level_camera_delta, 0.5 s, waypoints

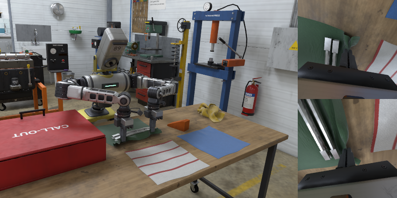R -102 542 1107, -1 100 1, 58 1 -82, 2. L 46 536 1227, 0 100 0, 58 0 -82, 2. Base. Camera 573, 1 28 96, 100 -5 0

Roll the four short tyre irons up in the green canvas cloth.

R492478513499500499501 L496485506500500500498 B500500500
